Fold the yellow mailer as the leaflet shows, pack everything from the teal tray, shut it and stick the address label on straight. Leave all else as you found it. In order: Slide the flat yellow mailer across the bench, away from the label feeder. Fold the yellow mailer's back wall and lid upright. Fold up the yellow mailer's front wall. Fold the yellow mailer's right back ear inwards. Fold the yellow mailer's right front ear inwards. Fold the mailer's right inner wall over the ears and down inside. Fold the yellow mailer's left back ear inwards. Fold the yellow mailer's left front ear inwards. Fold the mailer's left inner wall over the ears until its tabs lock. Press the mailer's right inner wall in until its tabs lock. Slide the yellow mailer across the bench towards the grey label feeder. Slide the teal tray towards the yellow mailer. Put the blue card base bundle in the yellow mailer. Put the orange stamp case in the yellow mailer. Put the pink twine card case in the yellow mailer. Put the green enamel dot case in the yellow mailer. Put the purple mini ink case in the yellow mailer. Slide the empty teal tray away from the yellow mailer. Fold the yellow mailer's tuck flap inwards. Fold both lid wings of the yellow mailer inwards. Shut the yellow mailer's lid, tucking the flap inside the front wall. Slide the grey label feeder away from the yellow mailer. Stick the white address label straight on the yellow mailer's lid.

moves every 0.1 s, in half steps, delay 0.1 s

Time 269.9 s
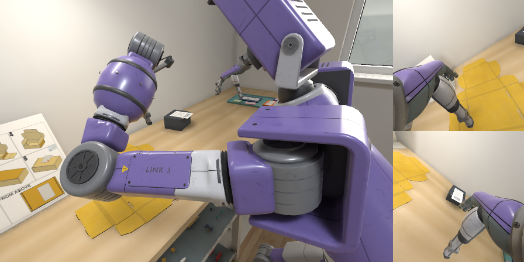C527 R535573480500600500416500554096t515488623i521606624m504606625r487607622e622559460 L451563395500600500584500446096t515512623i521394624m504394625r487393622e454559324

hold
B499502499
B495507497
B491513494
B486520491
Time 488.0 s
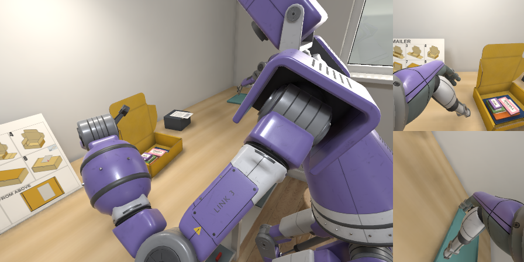C527 R580605579516593534413498549096t515488623i521605624m504606625r487607622e623539488 L430584388513581557591513461080t515501626i522403627m505410628r488450606e487585299

Li499495498r500463507
Li500497499r501482498
Lr501492498
Lr500494499
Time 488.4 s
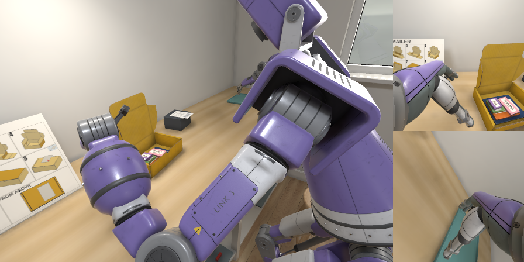C527 R580605579516593534413498549096t515488623i521605624m504606625r487607622e623539488 L430584388513581557591513461096t515512623i521396625m504394626r488398622e487585299

hold
R498502499
R485508494497498501500
R458518482492494503500
R425530468487492505500
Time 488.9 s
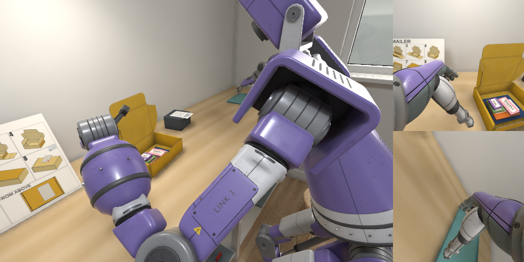C527 R579605578516593534412498548096t515488623i521605624m504606625r487607622e623539488 L430584388513581557591513461096t515512623i521394624m504394626r488393622e487585299

R390540453482490506500
R363542438478488506500
R338538421476486505500
R317530403473486506500
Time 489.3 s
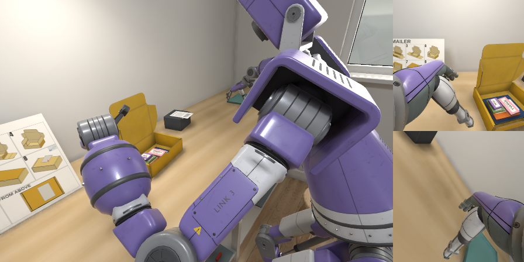C527 R558613568510597523409500542096t515488623i521605624m504606625r487607622e616545491 L430584388513581557591513461096t515512623i521394624m504394626r488393622e487585299

R301516385473486506500e411544516
R289498367476486505500
R289474358481488503500
R294450350486492503500
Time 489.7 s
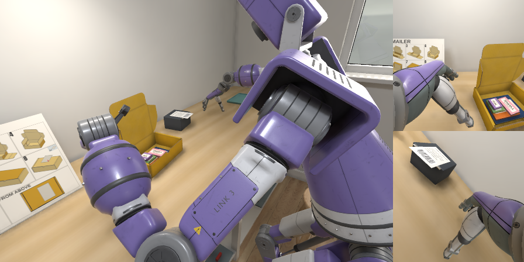C527 R517617544505600505405503532096t515488623i521606624m504606625r487607622e597555494 L430584388513581557591513461096t515512623i521394624m504394626r488393622e487586299

R298426341493494506500
R308404332499496508500i503505499
R315384317503496512500i508517496
R342378324506498516500i509515496e376470465
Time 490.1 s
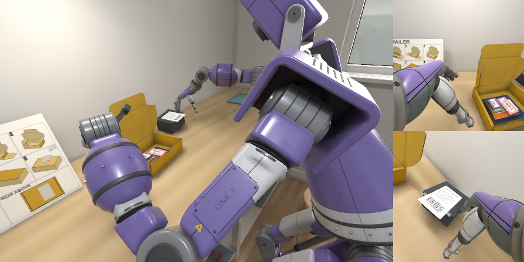C527 R477603514503600500405503530096t515488623i514595627m504606625r487607622e571558493 L431584389513582556591513461096t515512623i521394624m504394626r488393622e487586300

R377378339509504519500i503503499e393464459
R400374347508506523500i500499501e400460453
R421382358508508523500i499497501e414458453
R442396375508508523500
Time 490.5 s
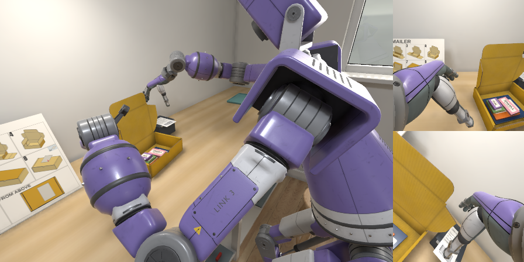C527 R447577479490599505406489532096t515488623i522608624m504606625r487607622e546551484 L430584388513581557591513461096t515512623i521394624m504394626r488393622e487585299

R457408391506506522500
R471424414505504519500
R484450441503504514500
R490470463501502509500
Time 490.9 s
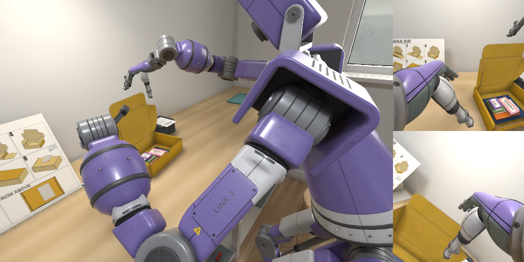C527 R437557456476596511410473535096t515488623i521603625m504606625r487607622e534544475 L430584388513581557591513461096t515512623i521394624m504394626r488393622e487586299

R495488485
hold
hold
R500500500
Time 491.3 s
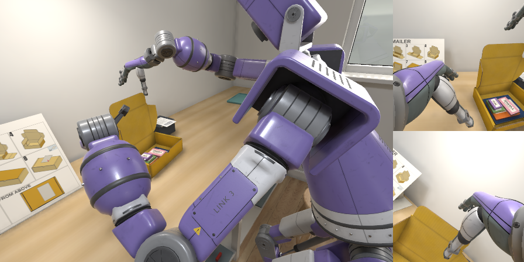C527 R436553451472595512412470536096t515488623i521603625m504606625r487607622e532542473 L430584388513581557591513461096t515512623i521394624m504394626r488393622e487586299

Rt500501501i500499501m500498500r500497500 L497500501t500493502i500502501m500502500r500502500
R500504500t500507501i500493500m500492500r500492500 L479498513513506495500t500487501i500507501m500508499r500508500
R499508502t500511501i500489500m500488500r500488500 L455496529528512490500t500484501i500511501m500512500r500511500
R497510503t500515501i500488500m500488500r500489500 L441496538538514488500t500488500i500513500m500512500r500511500
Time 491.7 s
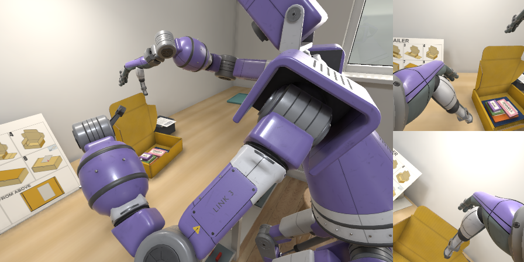C527 R436554451472595511412470536094t515490623i521598626m504601625r487602622e532542473 L428584390517577561590513459088t515503625i521400625m504399625r488399622e487586301

R495508502i500488500m500488500r500489500 L439496537538512488500t500490500i500511500m500513500r500511500
R497508501i500488500m500488500r500489500e500498500 L439496537539512486500t499488500i500512500m500512500r500511500
R498508499i500488500m500488500r500489500e502498501 L441496536536512487500t500487500i500512500m500512500r500511500
R497508501t500501498i500490500m500488500r500488500 L463498526525508493500t500489500i500512500m500512500r500512500
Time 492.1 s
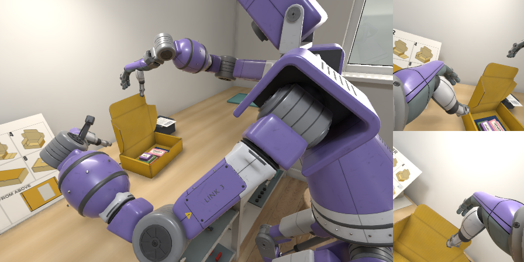C527 R435555452472595512412470536064t515505626i521583625m504586625r487587622e532543473 L415582399531556577587516454058t515488625i521415626m504415625r488413622e482588314

R497510501t500507500i500495500m500495500r500490500 L486502512510502498500t500491500i500512500m500512500r500512500
R500506500t500512500i500497500m500495500r500495500 Lt500491500i500512500m500512500r500512500
Rt500511500m500497500r500497500 Lt500498500i500503500m500501500r500507500
Rt500501500i500498500m500498500 Lt501483496i500510498m500505499r500506500
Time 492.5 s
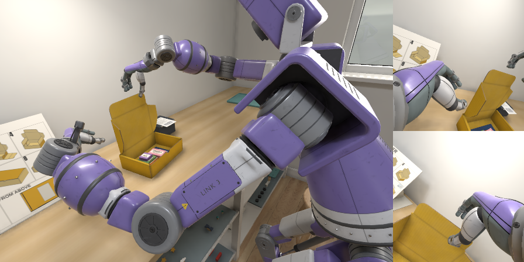C527 R435557452472595512412470536048t515513625i521575625m504577625r487576622e532543473 L412582401534549580586518453032t515476625i521430626m504429625r488428622e480587321

Rt501514498i500490498m500493499 Lt500498500i500502500m500503500
Rt500503500i500499500m500499500 Lt501489497i500508498m500505499
Rt501512498i500495499m500496499 Lt499506502i500498501m500501501
Rt500497501i500505501m500502501e494520493 Lm500501500
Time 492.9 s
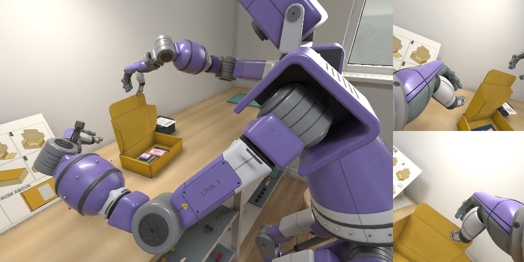C527 R435557452472595511412470536035t515521624i521570625m504572625r487575622e532543473 L412582401534549580587517453019t516468623i521436624m504432625r488432622e480587320

Rm500502500e489542485
Re487550479 Lt500502500
Re485546474
Re486546472
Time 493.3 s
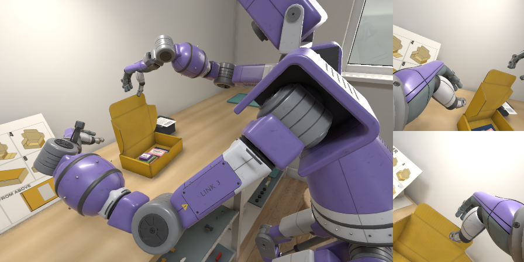C527 R435557452472595511412470536040t515519625i521574625m504574625r487575622e530550471 L412582401534549580587517453026t515473625i521433626m504433625r488432622e480587320

Re488540473
hold
hold
hold
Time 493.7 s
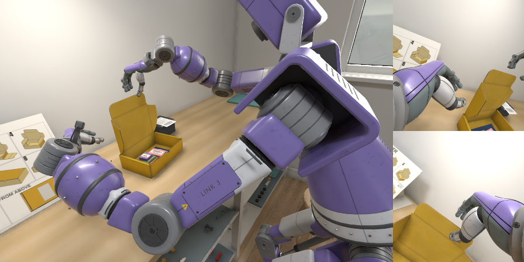C527 R435557452472595511412470536040t515519625i521574625m504575625r487575622e528558466 L412582401534549580587517453025t515473624i521433626m504433625r488432622e480587320

R493512501
R485526505499502497500
R483534504
R487530505499500497500
R490530504
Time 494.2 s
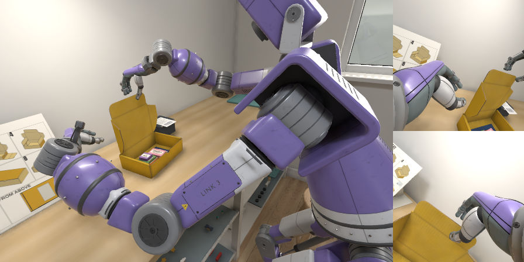C527 R432562452474596511412471537040t515519625i521574625m504575625r487575622e527559464 L412582401534549580587517453025t515473624i521433626m504433625r488432622e480587320

R492528503
R496518500
hold
hold
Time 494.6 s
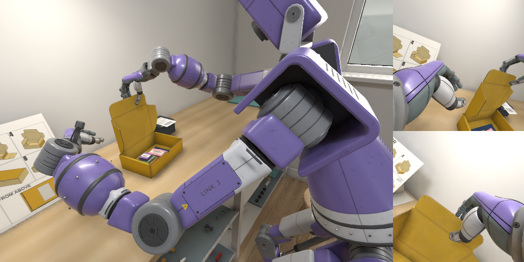C527 R431566453474596511411472537040t515519625i521574625m504575625r487575622e528561464 L412582401534549580587517453025t515473624i521433626m504433625r488432622e480587320

Rt500504500i500497500m500498500r500497500
Rt500507500i500495500m500495500r500494500
Ri500495500
Rt500506499i500495500m500495500r500494500
Rt500505500i500495500m500495500r500494500
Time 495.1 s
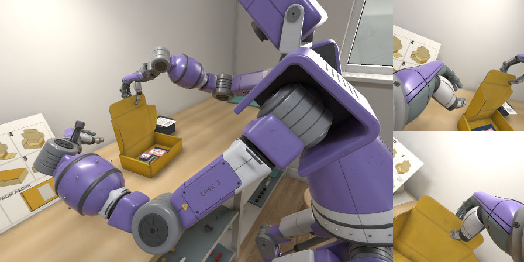C527 R431566453474596511411472537030t515525625i521570625m504571625r487570622e528561464 L412582401534549580587517453025t515473624i521433626m504433625r488432622e480587320

Rt499505500i500495500r500494500
Ri500495500m500495500r500494500
Rt500504500i500495500m500495500r500494500
Rt500505500i500494500m500495500r500494500
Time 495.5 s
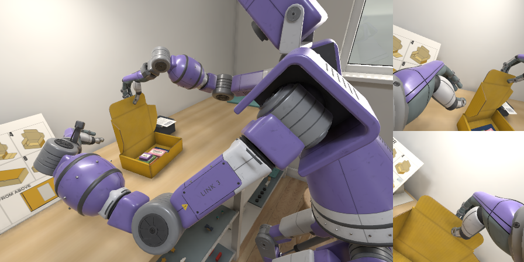C527 R431566453474596511411472537018t515531625i521563626m504564625r487562622e528561464 L412582401534549580587517453025t515473624i521433626m504433625r488432622e480587320

Rt500505500i500494500m500495500r500494500
Rt500505500i500494500m500495500r500494500
Rt500505500i500494500m500495500r500494500
Rt500505500i500494500m500495500r500495500
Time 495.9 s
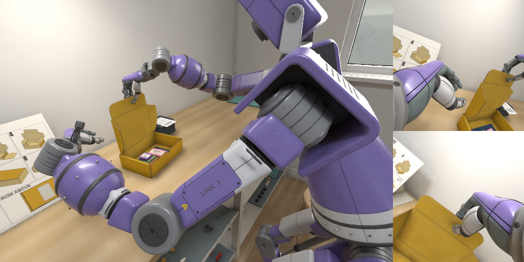C527 R431566453474596511411472537007t515536625i521557626m504559625r487556622e528561464 L412582401534549580587517453025t515473624i521433626m504433625r488432622e480587320

Rt500506500m500495500
Rt500501499i500499499m500495500
R500502500t500507498i500494498m500500499r500496499
Rt501515494i499490496m500499498r501497499
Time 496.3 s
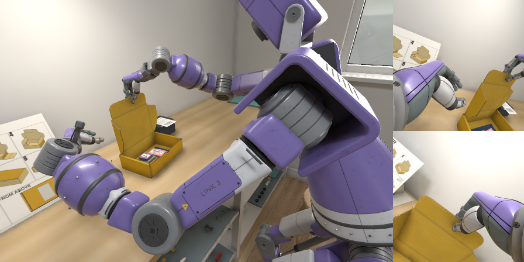C527 R431566453474596511411472537001t515538626i521554627m504553625r487552622e528561464 L412582401534549580587517453025t515473624i521433626m504433625r488432622e480587320

Rt502522491i499487495m501497497r501496498
R503502499501500503500t502523491i498486495r501496498
R514502493506500516500
R527506488513500531500i498486494
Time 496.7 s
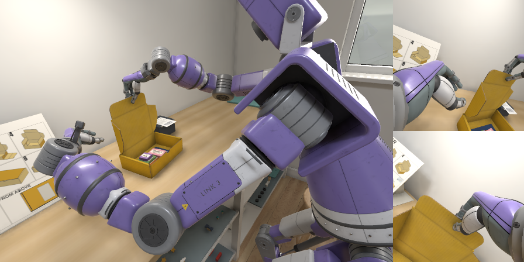C527 R431566453473595511412470536000t515540624i521553626m504553624r487551622e529563465 L412582401534549580587517453025t515473624i521433626m504433625r488432622e480587320

R535510484516500539500
R535514484517500542500i500486494
R530520485517500542500 L498500499
R528526486515500541500e555560508
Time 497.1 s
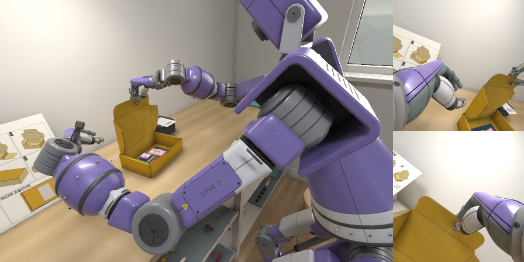C527 R436567450450584521422446532000t515540624i520553626m505553624r487551622e537573469 L412582401534549580587517453025t515473624i521433626m504433625r488432622e480587320

R525534487516500539500e556560502
R523540488516500539500e555562493
R517546492516500539500t503519492m500495498r501494497e554562486
R511552494515500537500t502519492m500495498r501495498e550560480
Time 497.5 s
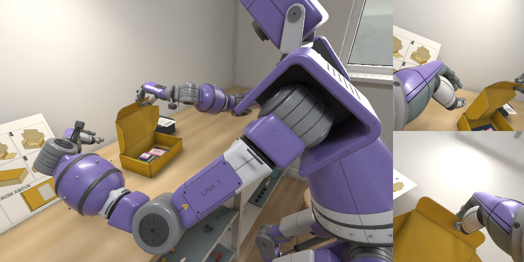C527 R442570447426560531445420523000t515542624i521555626m505554624r487553623e551588469 L412582401534549580587518453025t515473624i521433626m504433625r488432622e480587320

R505556498514502534500e541554474
R500558500514502534500
R497554503512500533500
R493554506513500531500
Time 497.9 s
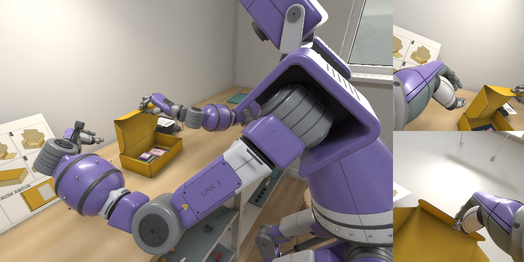C527 R443577446413534537468406513000t515541624i521554626m504554624r487553623e558597463 L412582401534549580587518453025t515473624i521433626m504433625r488432622e480587320

R486554507512500529500
R483552508511498526500
R495528502500498504500
R510502496491498481500
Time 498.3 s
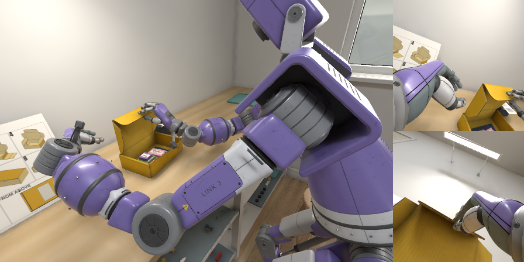C527 R442581447409511539489401504001t515541624i521556627m504558625r487556624e557599459 L413582401533549580587518453025t515473624i521433626m504433625r488432622e480587320

R517482492484500465500 L499500502
R516470494482500460500e508492517
R510462496479500456500e489476526
R505462498481498457500
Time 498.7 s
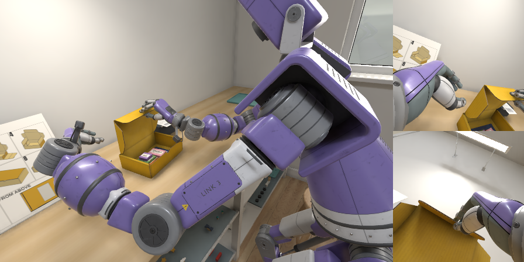C527 R444578446412530537473404511000t515542624i521555627m504555625r487554623e559599461 L412582401534549580587518453025t515473624i521433626m504433625r488432622e480587320

R504474495488498471500m500496498r501495498
hold
R501498498
hold
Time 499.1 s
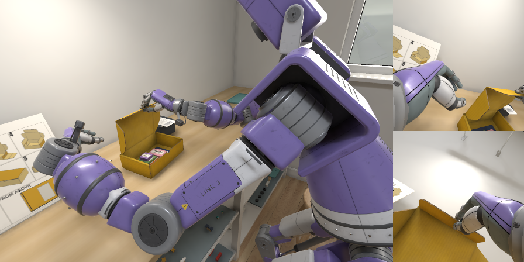C527 R446573445420550534454413519000t515541624i521554626m504554625r487553623e556595465 L412582401534549580587517453025t515473624i521433626m504433625r488432622e480587320

hold
hold
R501500498t502515494i499488496m500497499r501497499 L516502509492478494500t500502500i500498500m500498500r500498500
Rt500505499i500496499m500499500r500499500 L533502519486456487500
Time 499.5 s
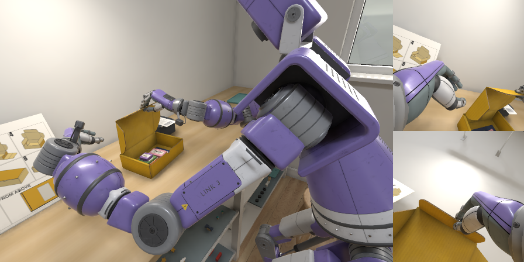C527 R446573445420550533454413519000t515541624i521554626m504554625r487553623e556595465 L412582401533550580587517454026t515473624i521433626m504433625r488432622e481588319

R503500497t500499500i500501500m500501500r500501500 L546500526484446487500r500499500e533530473
Rt500499500 L543496527486446487500e525530506
R503498499t500498499i500502499m500502499r500502499 L540498528486446487500
R504496500t500498500m500502500r500502500 L538498527486446487500
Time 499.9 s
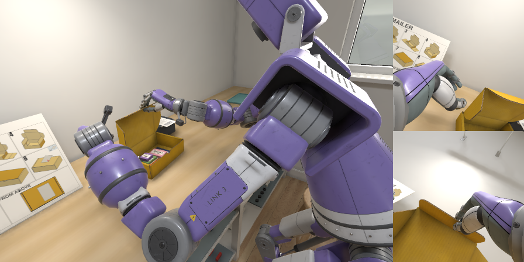C527 R446573445420550533454413519001t515540624i521557627m504556625r487554623e556595465 L419582406510557582599506484029t515475624i521431626m504431625r488430622e486593316

R518488494t500494500i500506499m500506500r500507499 L540498530484444487500
R532480492498500499500t500489500i499512498m500511500r501512499 L536496528484448487500
R540468504490498493500t500485500i499518498m500515500r501516499 L523498516491466492500
R540460523479496487500i500512499r500510500
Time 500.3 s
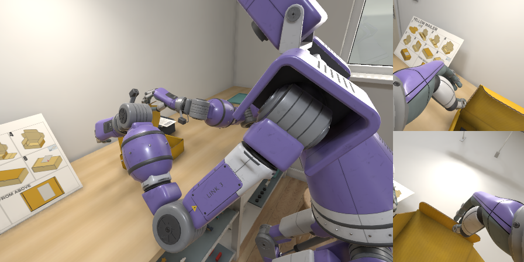C527 R449570444420550533454413519013t515534624i521562626m504562625r487561622e557595465 L426582411485565574597497522029t515475624i521431626m504431625r488430622e488597329

R527456555464492478500i500504500m500505500r500506500e513448557
R513458582452488471500i501498501
R508458599444488468500m500499500
R509464602444486468500
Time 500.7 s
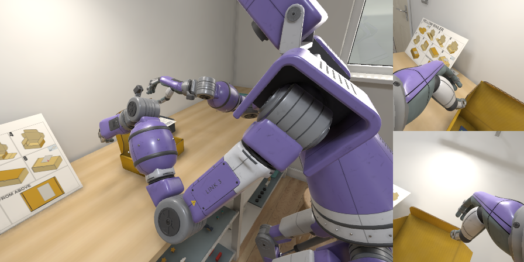C527 R455563453427567515441427536035t515523624i521573625m504572625r488572622e560586475 L427582411481566572596497528029t515475624i521431626m504431625r488430622e488598332

R508470603447484471500i500499500
R509478608449484476500
R505502606457482488500
R500528598466482499500
